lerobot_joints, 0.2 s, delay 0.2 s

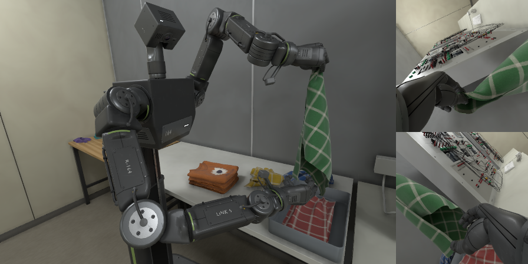R joints 31 25 -57 89 -18 6 148, 534 62 229, -1 100 1, 100 1 0, 37, tips 12 15 105, 17 64 105, 4 64 106, -11 64 102, -23 66 91. L joints 154 1 -142 104 74 -75 46, 563 147 565, 30 90 -31, -95 28 -9, 0, tips 12 -40 104, 18 -48 107, 2 -40 106, -11 -38 102, -23 -40 91. Torso joints 812. Base. Camera 527 -567 547, -47 84 -25, 88 47 -6
{"right_j1.pos": 30.9, "right_j2.pos": 25.4, "right_j3.pos": -57.3, "right_j4.pos": 88.9, "right_j5.pos": -18.1, "right_j6.pos": 5.8, "right_j7.pos": 147.6, "right_grip.pos": 45, "right_thumb_x.pos": 12.1, "right_thumb_y.pos": 14.8, "right_thumb_z.pos": 104.8, "right_index_x.pos": 17.5, "right_index_y.pos": 64.0, "right_index_z.pos": 105.2, "right_middle_x.pos": 3.6, "right_middle_y.pos": 64.0, "right_middle_z.pos": 105.6, "right_ring_x.pos": -10.7, "right_ring_y.pos": 64.1, "right_ring_z.pos": 101.9, "right_little_x.pos": -23.1, "right_little_y.pos": 66.2, "right_little_z.pos": 91.4, "left_j1.pos": 154.2, "left_j2.pos": 1.1, "left_j3.pos": -142.4, "left_j4.pos": 103.7, "left_j5.pos": 74.4, "left_j6.pos": -75.1, "left_j7.pos": 46.2, "left_grip.pos": 0, "left_thumb_x.pos": 12.3, "left_thumb_y.pos": -40.2, "left_thumb_z.pos": 104.4, "left_index_x.pos": 17.6, "left_index_y.pos": -47.6, "left_index_z.pos": 106.8, "left_middle_x.pos": 2.1, "left_middle_y.pos": -40.1, "left_middle_z.pos": 106.5, "left_ring_x.pos": -10.5, "left_ring_y.pos": -38.0, "left_ring_z.pos": 102.2, "left_little_x.pos": -22.8, "left_little_y.pos": -39.7, "left_little_z.pos": 91.4, "t1.pos": 812.1, "forward.pos": 0.0, "left.pos": 0.0, "turn_left.pos": 0.0}

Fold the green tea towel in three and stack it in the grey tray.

{"right_j1.pos": 35.1, "right_j2.pos": 20.9, "right_j3.pos": -61.5, "right_j4.pos": 83.1, "right_j5.pos": -17.4, "right_j6.pos": 8.0, "right_j7.pos": 147.6, "right_grip.pos": 46, "right_thumb_x.pos": 12.2, "right_thumb_y.pos": 14.8, "right_thumb_z.pos": 104.8, "right_index_x.pos": 17.5, "right_index_y.pos": 64.0, "right_index_z.pos": 105.2, "right_middle_x.pos": 3.7, "right_middle_y.pos": 64.0, "right_middle_z.pos": 105.6, "right_ring_x.pos": -10.7, "right_ring_y.pos": 64.1, "right_ring_z.pos": 101.9, "right_little_x.pos": -23.1, "right_little_y.pos": 66.2, "right_little_z.pos": 91.4, "left_j1.pos": 154.3, "left_j2.pos": 1.1, "left_j3.pos": -142.4, "left_j4.pos": 103.8, "left_j5.pos": 74.5, "left_j6.pos": -75.2, "left_j7.pos": 46.2, "left_grip.pos": 0, "left_thumb_x.pos": 17.4, "left_thumb_y.pos": -70.2, "left_thumb_z.pos": 87.9, "left_index_x.pos": 16.3, "left_index_y.pos": -26.8, "left_index_z.pos": 97.7, "left_middle_x.pos": 4.8, "left_middle_y.pos": -29.5, "left_middle_z.pos": 100.5, "left_ring_x.pos": -10.5, "left_ring_y.pos": -38.5, "left_ring_z.pos": 102.1, "left_little_x.pos": -22.7, "left_little_y.pos": -40.4, "left_little_z.pos": 92.2, "t1.pos": 812.1, "forward.pos": 0.0, "left.pos": 0.0, "turn_left.pos": 0.0}
